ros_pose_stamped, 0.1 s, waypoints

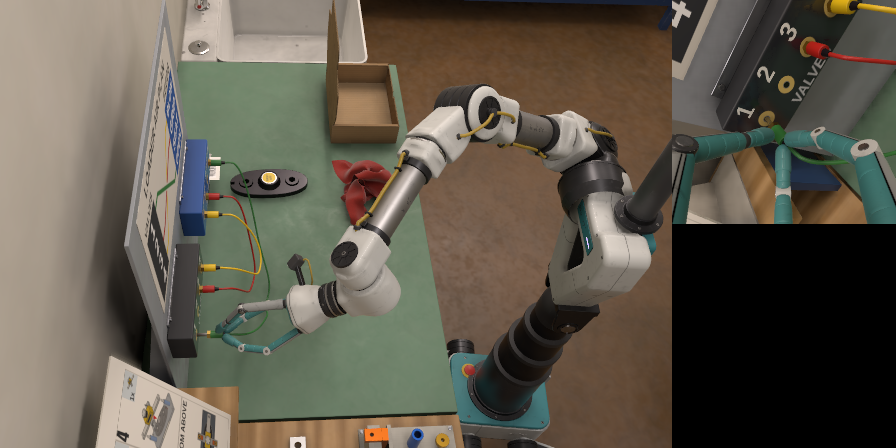R 738 253 256, 84 10 -53, -53 -7 -85, 8, tips 0 -17 200, 7 3 200, -6 3 200. Camera 591 759 1314, -3 -59 -81, -100 -6 7
pose: {position: {x: 0.7378, y: 0.2532, z: 0.2562}, orientation: {x: -0.656, y: 0.579, z: -0.321, w: 0.362}}
gripper: {position: 0.0084}
thumb: {thumb_x: 0.0000, thumb_y: -0.0175, thumb_z: 0.1997}
index: {index_x: 0.0070, index_y: 0.0031, index_z: 0.1999}
middle: {middle_x: -0.0061, middle_y: 0.0027, middle_z: 0.1997}

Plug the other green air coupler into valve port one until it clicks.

pose: {position: {x: 0.7584, y: 0.2544, z: 0.2588}, orientation: {x: -0.657, y: 0.581, z: -0.318, w: 0.360}}
gripper: {position: 0.0185}
thumb: {thumb_x: 0.0000, thumb_y: -0.0177, thumb_z: 0.1997}
index: {index_x: -0.0141, index_y: 0.0003, index_z: 0.1919}
middle: {middle_x: 0.0151, middle_y: 0.0000, middle_z: 0.1917}
